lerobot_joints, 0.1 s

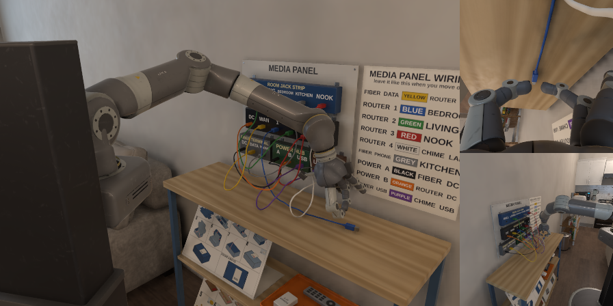R joints 11 78 -62 85 -97 -52 127, 449 -562 52, -7 -34 -94, 94 -32 5, 16, tips 0 -21 158, 30 124 157, 0 18 160, -30 125 157. Torso joints 808. Base. Camera -561 -465 582, 92 23 -33, 23 -97 -3
{"j1.pos": 11.4, "j2.pos": 78.5, "j3.pos": -62.5, "j4.pos": 84.7, "j5.pos": -97.3, "j6.pos": -52.2, "j7.pos": 126.7, "grip.pos": 10, "thumb_x.pos": 0.0, "thumb_y.pos": -20.7, "thumb_z.pos": 158.1, "index_x.pos": 30.3, "index_y.pos": 124.4, "index_z.pos": 157.2, "middle_x.pos": 0.0, "middle_y.pos": 18.2, "middle_z.pos": 159.8, "ring_x.pos": -30.3, "ring_y.pos": 124.6, "ring_z.pos": 156.8, "t1.pos": 807.5, "forward.pos": 0.0, "left.pos": 0.0, "turn_left.pos": 0.0}

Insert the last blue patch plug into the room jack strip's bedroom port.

{"j1.pos": 11.4, "j2.pos": 78.6, "j3.pos": -62.3, "j4.pos": 84.7, "j5.pos": -97.0, "j6.pos": -51.6, "j7.pos": 126.2, "grip.pos": 10, "thumb_x.pos": 0.0, "thumb_y.pos": -21.3, "thumb_z.pos": 157.7, "index_x.pos": 30.3, "index_y.pos": 124.4, "index_z.pos": 157.1, "middle_x.pos": 0.0, "middle_y.pos": 18.8, "middle_z.pos": 160.0, "ring_x.pos": -30.3, "ring_y.pos": 125.1, "ring_z.pos": 156.7, "t1.pos": 807.5, "forward.pos": 0.0, "left.pos": 0.0, "turn_left.pos": 0.0}
